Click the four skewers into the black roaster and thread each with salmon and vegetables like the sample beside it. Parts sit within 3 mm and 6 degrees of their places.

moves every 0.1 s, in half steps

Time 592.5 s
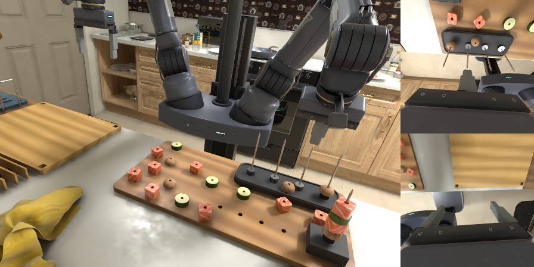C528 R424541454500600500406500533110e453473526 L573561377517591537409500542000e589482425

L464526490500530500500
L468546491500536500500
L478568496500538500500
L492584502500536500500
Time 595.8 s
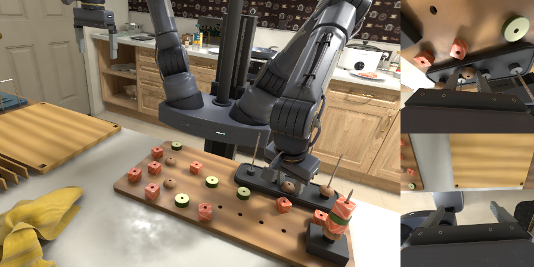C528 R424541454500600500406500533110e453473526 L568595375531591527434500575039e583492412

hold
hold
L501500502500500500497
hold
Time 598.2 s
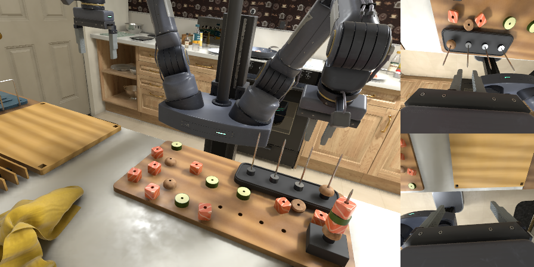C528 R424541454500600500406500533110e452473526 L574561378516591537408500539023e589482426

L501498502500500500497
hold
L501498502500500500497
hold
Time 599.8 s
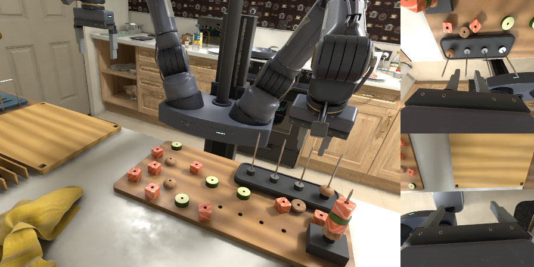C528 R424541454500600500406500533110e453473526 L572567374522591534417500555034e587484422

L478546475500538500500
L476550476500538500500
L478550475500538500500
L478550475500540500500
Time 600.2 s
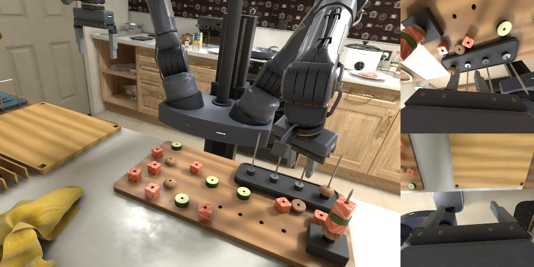C528 R424541454500600500406500533110e452473526 L567578368531591527436500577034e582489415

L477550473498540501500
L478550475498536501500
L481546479500534500500
L484536482500526500500
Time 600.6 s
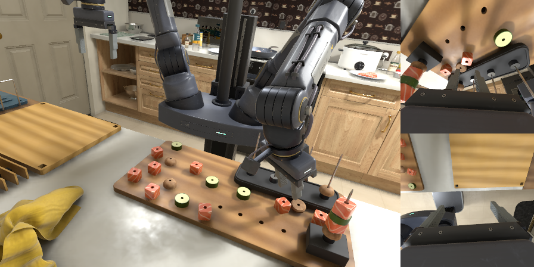C528 R424541454500600500406500533110e453473526 L562588363537591517459500591034e578494410

L490524488498518501500
L496514495
L500504500
L501498502500500500500
L501498502
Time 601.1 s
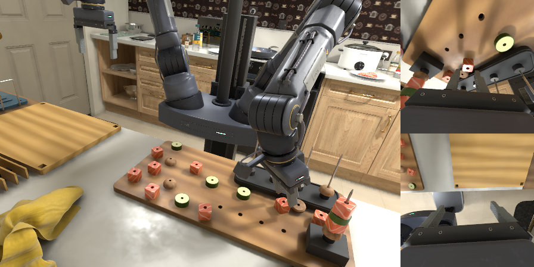C528 R424541454500600500406500533110e453473526 L561591361538591515464500593034e576496408

hold
L501510502
L501524502500502500500
L502532501
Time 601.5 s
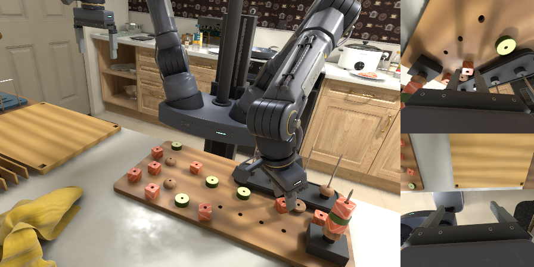C528 R424541454500600500406500533110e453473526 L561595361538591514465500594034e576497407

L502528501500502500500
L501516502
hold
hold
L501498502500500500497
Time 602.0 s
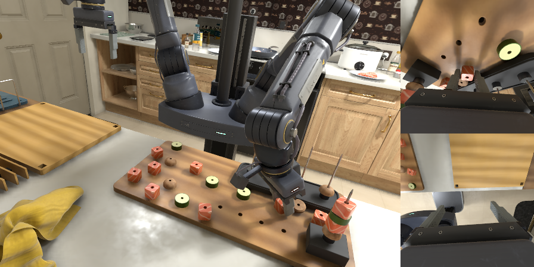C528 R424541454500600500406500533110e453473526 L561598362538591514465500594034e575499406

L501498502500500500496
hold
L502498501500500500497
hold
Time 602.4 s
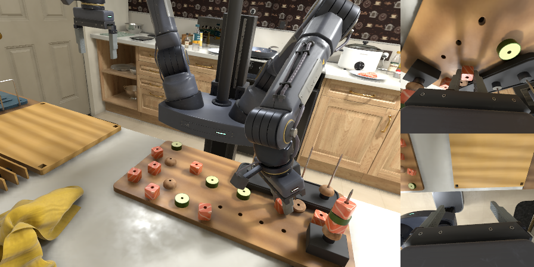C528 R424541454500600500406500533110e453473526 L561598362538591514465500594028e575499406

hold
L501500502498500501497
hold
L501500502500500500496
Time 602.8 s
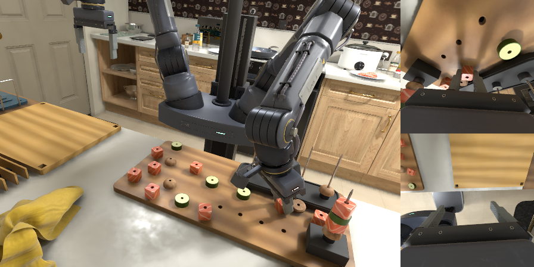C528 R424541454500600500406500533110e453473526 L561598362538591514465500594026e575499406

L501500502500500500509
hold
L501500502500500500509
hold
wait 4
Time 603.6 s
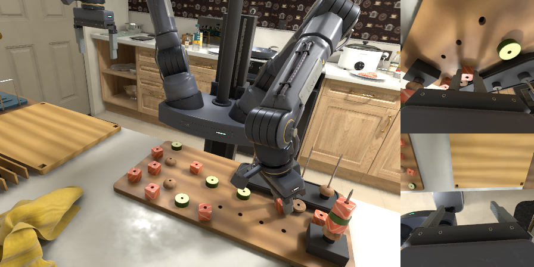C528 R424541454500600500406500533110e453473526 L561598362539591514465500594027e575499406

L501482502501498502500
L502462501501494502500
L509434503500486500500
L515412508500478500500
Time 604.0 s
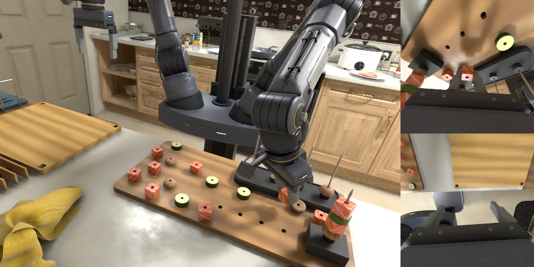C528 R424541454500600500406500533110e453473526 L562588362537591517459500591027e577496408

L529402512500472500500
L543404516500468500500
L552418520500466500500
L556430520500464500500
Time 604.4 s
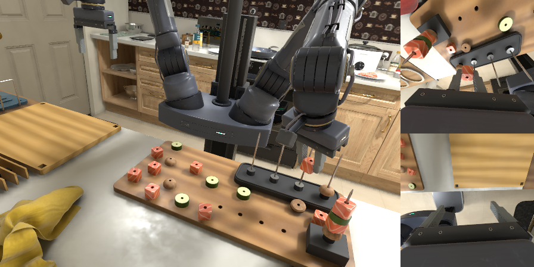C528 R424541454500600500406500533110e453473526 L571568365531592525438500578027e583488417

L561442521502462499500
L561454521502462499500
L558462520500462500500
L551470518500464500500
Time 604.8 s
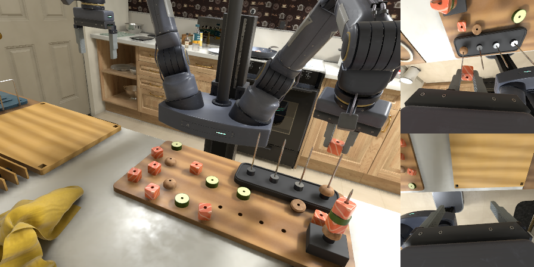C528 R424541454500600500406500533110e453473526 L584559369523592533418500558027e589484422

L540486515500466500500
L529500512500470500500
L517508507500478500500
L506510505500488500500
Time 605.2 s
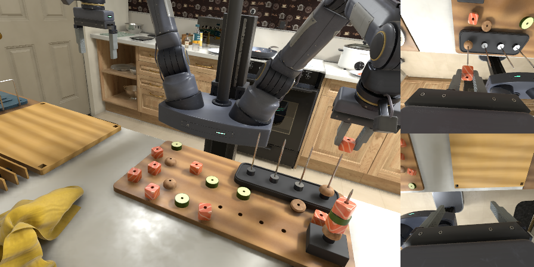C528 R424541454500600500406500533110e452473526 L589559371516592537409499541027e592484424

L501506502499494498500
L501502502
L501500502500500500500
hold
hold
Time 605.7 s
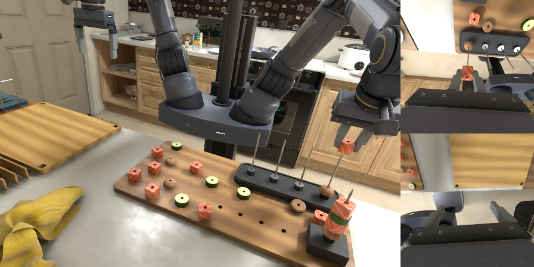C528 R424541454500600500406500533110e453473526 L589560371516591537408500539027e592484424

L501506502
L501516502
L501530502
L501542502
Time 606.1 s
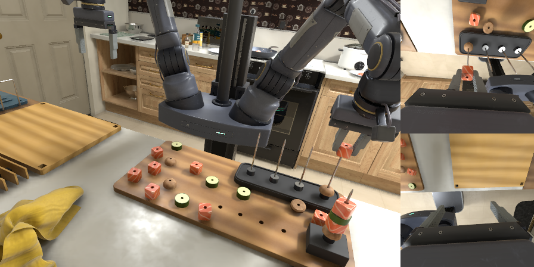C528 R424541454500600500406500533110e453473526 L589563371516591537408500539027e592485423

L499560502
L499572502
L501574502
L500566500e507524475
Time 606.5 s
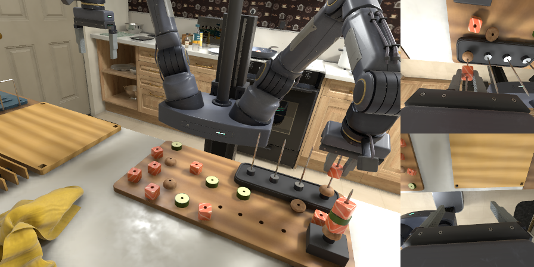C528 R424541454500600500406500533110e453473526 L589578371516591538408500539027e591489418

L501544502
L501526502500500500513
L499512502
hold
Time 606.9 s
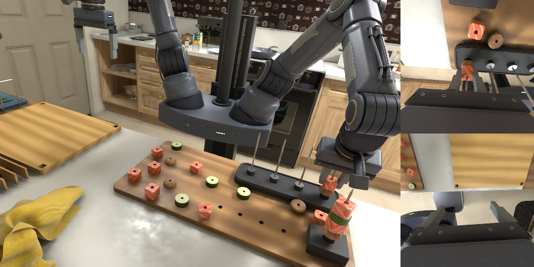C528 R424541454500600500406500533110e453473526 L589586371516591538408500539032e592491415

L501498502
hold
hold
L494492487
L486486469498500501500
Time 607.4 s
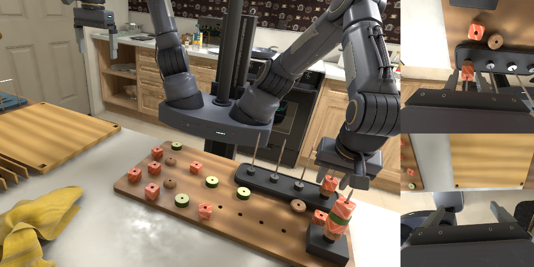C528 R424541454500600500406500533110e453473526 L589585371516591538408500539040e592492414

L477480451493502504500
L469478440485504507500
L459490454481506508500
L452510479480508508500
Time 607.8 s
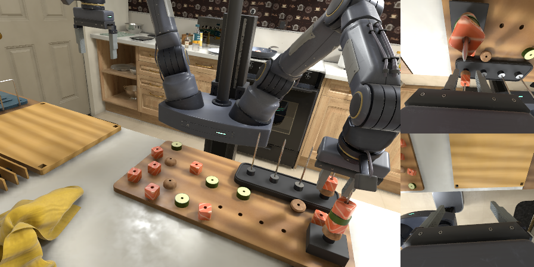C528 R424541454500600500406500533110e453473526 L582582359513595529409500542040e589494412

L443530505480508510500
L442544522482506510500
L458542521487504506500
L476532511
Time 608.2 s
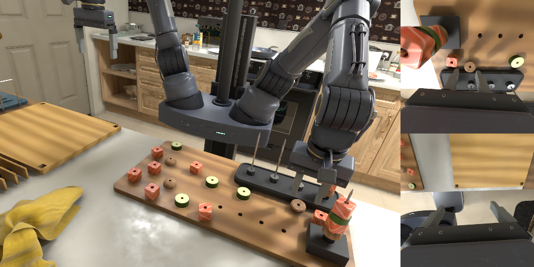C528 R424541454500600500406500533110e453473526 L570590361508598516411500546040e588491414

L493516504
L499504502498500501500
hold
hold
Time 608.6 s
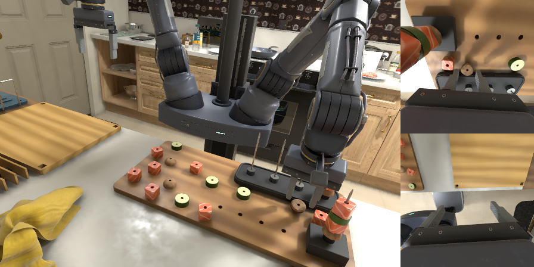C528 R424541454500600500406500533110e453473526 L569592362508599515411500546040e588491414

L502514501
L502528501
L501530502
L501524502
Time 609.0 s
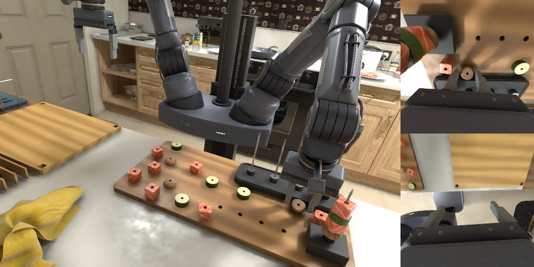C528 R424541454500600500406500533110e453473526 L569597361508598515411500546040e587493412

L501512502
hold
hold
L501498502501500502497
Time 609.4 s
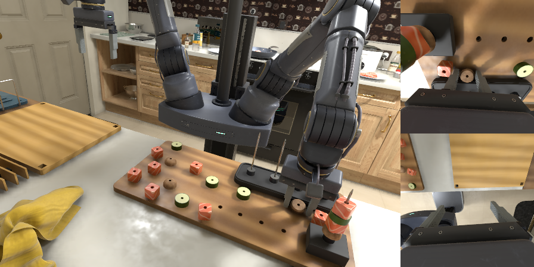C528 R424541454500600500406500533110e453473526 L569599362508599515411500546040e587494411

L501500502501500502496
L501500502500500500500
hold
L501498502
hold
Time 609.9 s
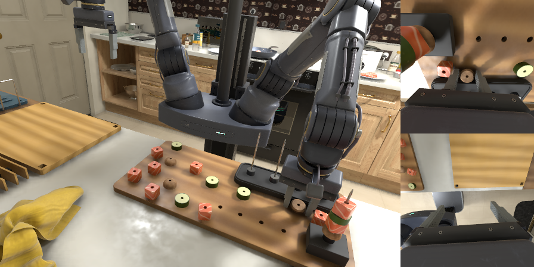C528 R424541454500600500406500533110e453473526 L569599362508598516411500546040e587494411

hold
hold
L501498502500500500497
hold
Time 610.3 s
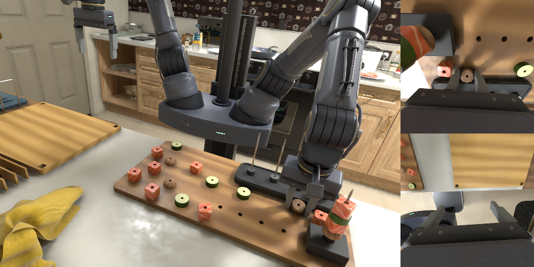C528 R424541454500600500406500533110e453473526 L569599362508598516411500546033e587494411

hold
hold
L499482498500498500500
L496464493500494500500
L488450487500490500500
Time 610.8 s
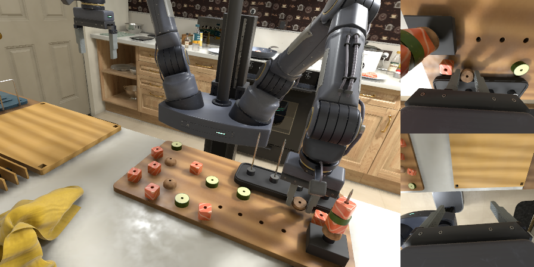C528 R424541454500600500406500533110e453473526 L569595361507598516410500544033e587493412

L478448490500484500497
L455448510500476500496
L433452533500470500509
L420460554500468500500
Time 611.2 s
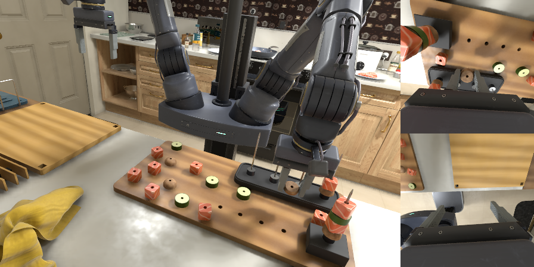C528 R424541454500600500406500533110e453473526 L559584362505598517404500529033e584489416

L417468563500468500500
L415476570500468500497
L416486574500468500496
L419500577500468500509
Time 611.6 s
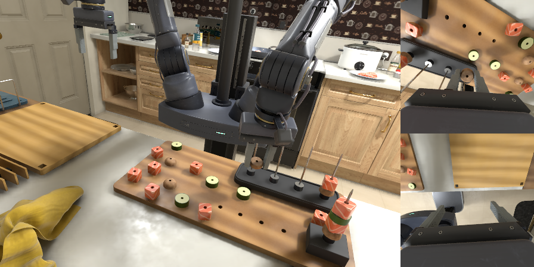C528 R424541454500600500406500533110e453473526 L541580377501599517400500505032e579482423

L427516577501468502500
L437536580501472502500
L446554577501474502500
L462562566500480500497
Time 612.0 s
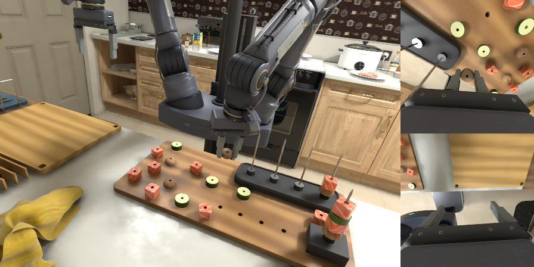C528 R424541454500600500406500533110e452473526 L527587393497599517401500484032e573480425

L474564558500484500509
L485546540501490502500
L494528523
L499514511500498500500
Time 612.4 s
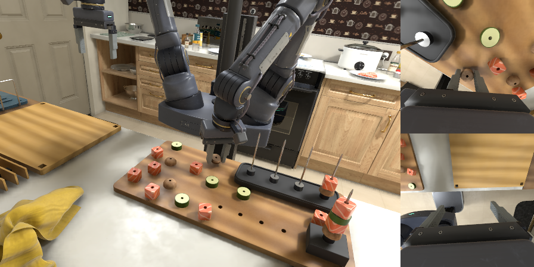C528 R424541454500600500406500533110e453473526 L522597402496598517403500476031e568482423

L500508506500498500512
hold
hold
hold
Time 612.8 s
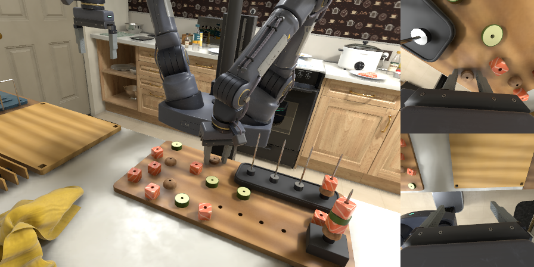C528 R424541454500600500406500533110e453473526 L522599403495598517403500475043e567482423

hold
hold
Le508504493
Le517508488
Le519510486
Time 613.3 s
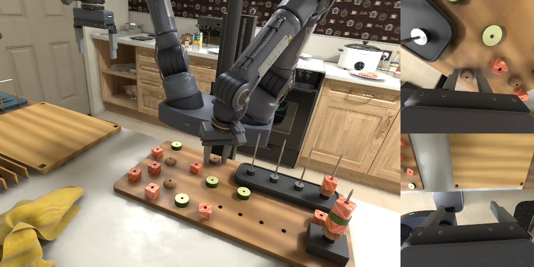C528 R424541454500600500406500533110e453473526 L522599403495598517403500475043e569483422

L502498501498500499500
L501496502493500498500
L501496502484500496500
L501494504475500495500
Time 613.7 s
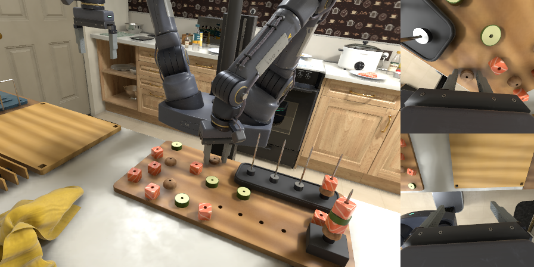C528 R424541454500600500406500533110e453473526 L522598403497599511403500475043e569482423

L501492504469500493500
L501494502465498490500
L501494502465498490500
L501496502464500490500
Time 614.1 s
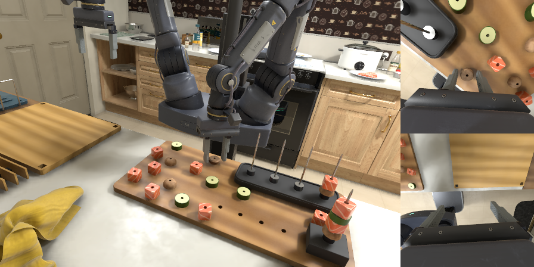C528 R424541454500600500406500533110e452473526 L522597403504599487403500474043e561476434

L500496500464500492500
L500496500464500492500
L502498499464498490500
L502498499464498490500
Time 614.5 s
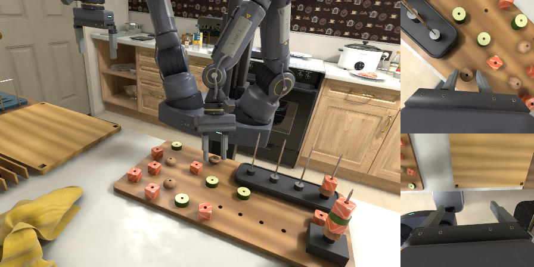C528 R424541454500600500406500533110e452473526 L522597403511591461403500474043e546475448

L502498501464498490500
L502498501464498490500
L502496499464500490500
L502496499464500490500e424546588
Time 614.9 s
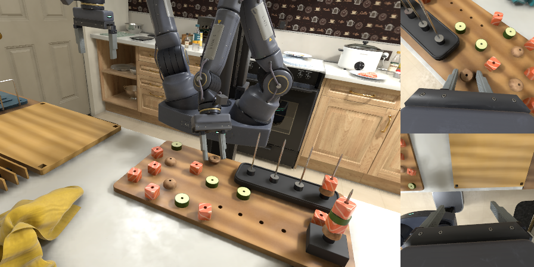C528 R424541454500600500406500533110e452473526 L522596402517577438404500473043e527480468

L502496501464498490500
L502496499464498492500
L502498499464500492500
L502498501464500490500
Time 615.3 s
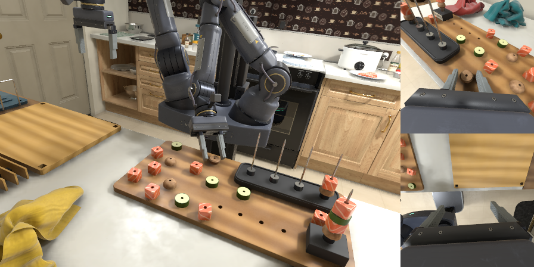C528 R424541454500600500406500533110e452473526 L522596402523556420404500473043e513494485

L502498501465498490500e451582567
L502502501470498492500e462584566
L504504501475500493500e471582561
L502506501482500495500e482566543
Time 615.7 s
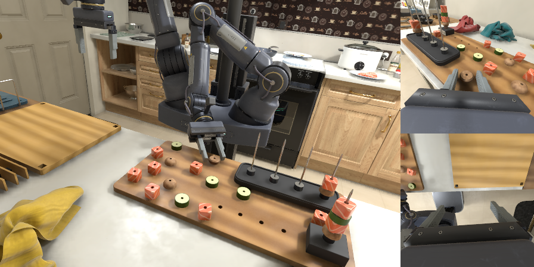C528 R424541454500600500406500533110e452473526 L522596402526534410404500472043e504512500

L502506501489500497500
hold
hold
L502500501500500500497
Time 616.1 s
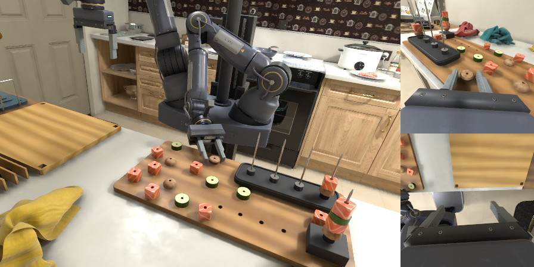C528 R424541454500600500406500533110e452473526 L522597402527529408404500472043e502518503

L502500501500500500496
hold
hold
hold
L502500499500500500497
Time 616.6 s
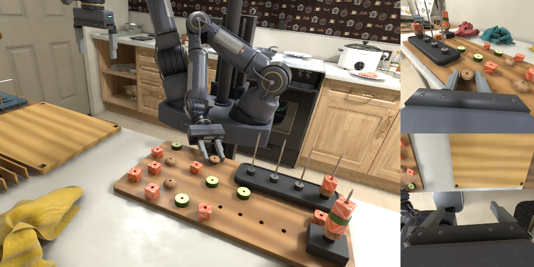C528 R424541454500600500406500533110e452473526 L522597402527529408404500472039e502518503

hold
L502500499500500500497
L502498501
L502498501500500500497
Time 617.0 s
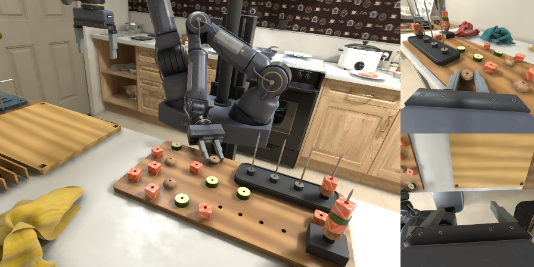C528 R424541454500600500406500533110e452473526 L522597402527529408404500472034e502518503

hold
hold
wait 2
L502488499505500503500
L502476499509498503500e519454492
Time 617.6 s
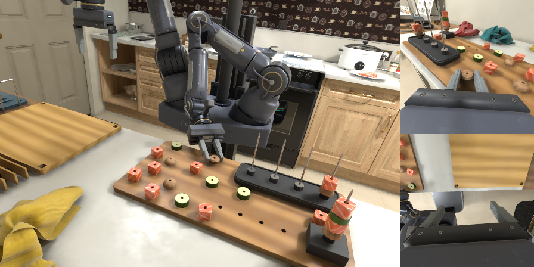C528 R424541454500600500406500533110e452473526 L522596402527530408404500472032e503516502

L503470497521498506500e531432484
L503470495530500508500e544412472
L503474495533502511500
L503478495535502510500
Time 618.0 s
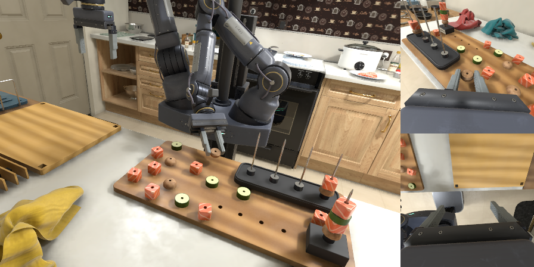C528 R424541454500600500406500533110e452473526 L522590401524549416404500472032e512498496

L502480493536502510500
L501482491536502510500
L501484489536504510500
L500484487536506510500
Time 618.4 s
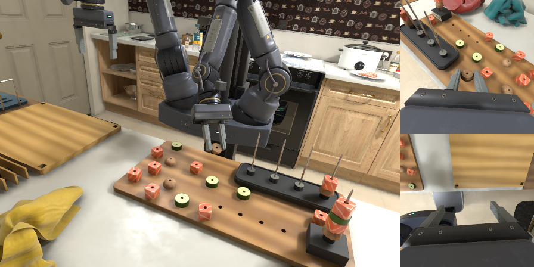C528 R424541454500600500406500533110e452473526 L522586399518572433403500474032e531478475

L500486487535508510500
L500486487536508508500
L500488487535510506500
L500488485536512508500
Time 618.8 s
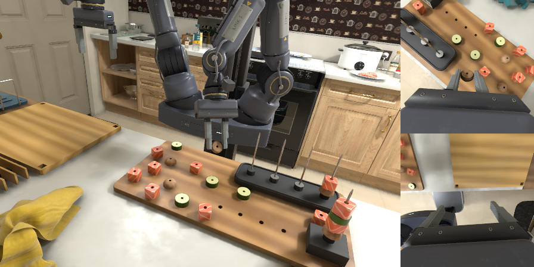C528 R424541454500600500406500533110e452473526 L522584396510588453402500480032e552471456

L501488483533514507500
L502488480533518505500
L502492480532520503500
L502494480532522503500
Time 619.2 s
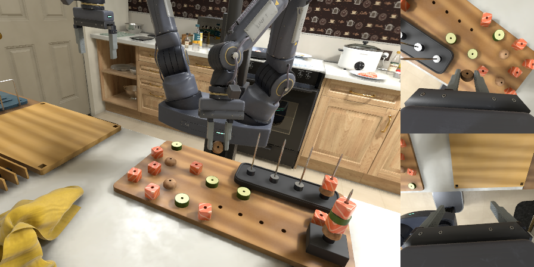C528 R424541454500600500406500533110e452473526 L522581392502597476400500492032e565472443

L504494478532524501500
L506496477529526499500
L508496477527526498500
L508496477525528499500
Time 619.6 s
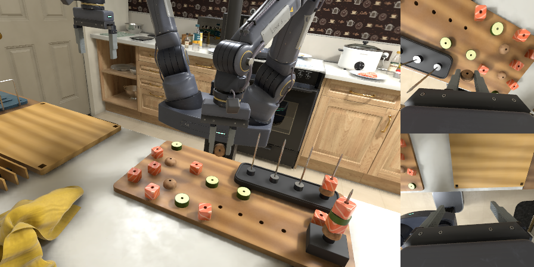C528 R424541454500600500406500533110e452473526 L522581387500600498400500510032e568476433

L509498476524528497500
L511500476524528495500
L511500476525530492500
L514500477522528491500
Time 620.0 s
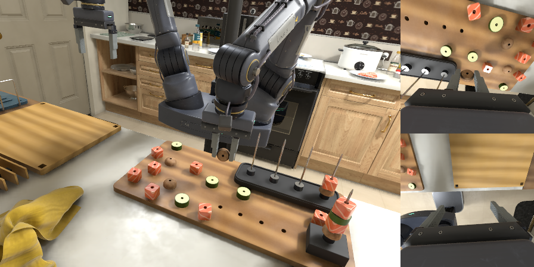C528 R424541454500600500406500533110e453473526 L524580381505599516405500531032e566483423

L518500478520528492500
L520500477520530490500
L522502477519530488500
L524504476521528487500
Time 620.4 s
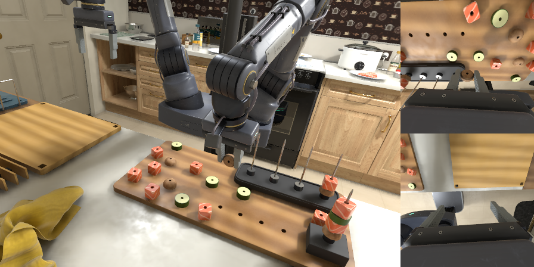C528 R424541454500600500406500533110e453473526 L528581376517594529414500551032e562491414

L528504477519528486500
L531504478516530485500
L531504478516530485500
L533506477516530485500
